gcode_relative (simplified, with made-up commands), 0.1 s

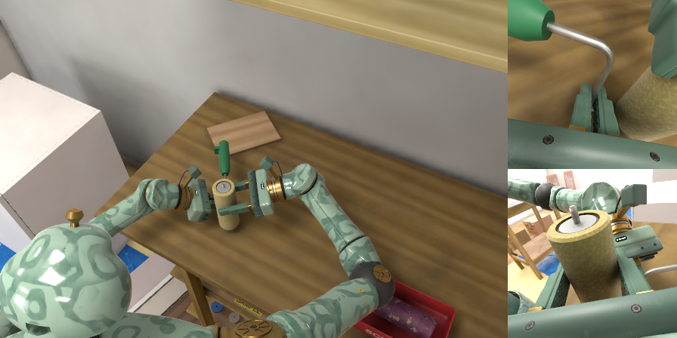R 554 -188 899, -1 98 -18, 100 1 1, 52. L 610 -199 808, 12 -86 -50, -99 -14 1, 5. Base. Camera -103 -260 1778, 65 -1 -76, -8 -99 -6

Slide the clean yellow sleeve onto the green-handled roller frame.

T1 G91 G1 X0.0 Y0.0 Z0.0 A0.0 B0.0 C0.0 S42.4
T2 G91 G1 X0.0 Y0.0 Z0.0 A0.0 B0.2 C0.1 S21.1
